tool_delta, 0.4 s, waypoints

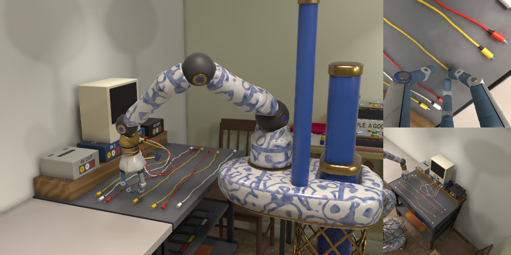R -207 566 1338, 5 98 17, -28 18 -94, 22, tips 0 -34 147, 10 5 147, -10 6 146. Base. Camera 608, 0 25 97, 100 2 0

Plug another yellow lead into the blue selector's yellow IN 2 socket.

R502499526500500502500t500500499i500500500m500500500 B500500500
